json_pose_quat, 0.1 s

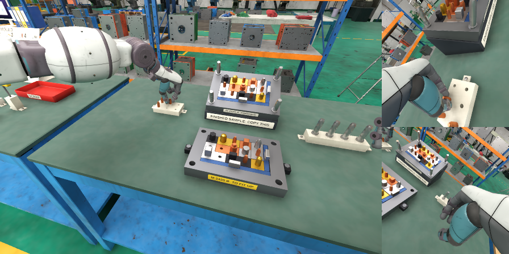R 624 -301 172, 0 0 -100, 98 18 0, 23, tips 21 37 153, 33 79 155, 9 80 155. L 906 313 42, 12 15 -98, -77 64 0, 0, tips 21 -42 153, 25 -70 155, 9 -53 89. Base. Camera 260 25 424, 76 23 -61, 29 -96 0
{"right": {"position": [0.624, -0.301, 0.172], "rotation": [0.001, 0.641, 0.767, 0.000], "gripper": 0.023, "thumb": [0.021, 0.037, 0.153], "index": [0.033, 0.079, 0.155], "middle": [0.009, 0.080, 0.155]}, "left": {"position": [0.906, 0.313, 0.042], "rotation": [0.089, -0.425, 0.900, 0.043], "gripper": 0.000, "thumb": [0.021, -0.042, 0.153], "index": [0.025, -0.070, 0.155], "middle": [0.009, -0.053, 0.089]}, "base": [0.000, 0.000, 0.000]}

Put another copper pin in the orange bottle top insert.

{"right": {"thumb": [0.021, 0.036, 0.153], "middle": [0.009, 0.080, 0.154]}, "left": {"position": [0.906, 0.313, 0.043], "thumb": [0.022, -0.050, 0.151], "index": [0.025, -0.062, 0.153], "middle": [0.009, -0.053, 0.085]}}
